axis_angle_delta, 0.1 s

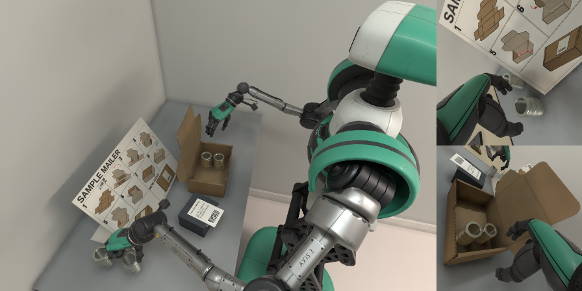R 492 -171 151, 19 10 -98, 40 90 17, 68, tips 14 5 124, 24 88 126, 6 88 126, -10 40 66, -22 39 59. L 529 435 102, -3 26 -96, -100 -8 1, 68, tips 15 -5 124, 24 -88 126, 7 -88 125, -10 -40 66, -21 -39 59. Base. Camera 157 614 878, 28 -67 -69, -92 -40 2

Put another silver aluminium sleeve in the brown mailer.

right position: 0.0 0.0 0.0; thumb: 0.0 0.0 0.0; index: 0.0 0.0 0.0; middle: 0.0 0.0 0.0; ring: 0.0 0.0 0.0; little: 0.0 0.0 0.0
left position: -0.1 -0.1 -2.6; rotation: 0.04 -0.77 0.64 0.1; gripper: 6.8; thumb: 0.0 -0.1 0.0; index: 0.0 0.0 0.0; middle: 0.0 0.0 0.0; ring: 0.0 -0.1 0.0; little: 0.0 -0.1 -0.1
base: 0.0 0.0 0.0
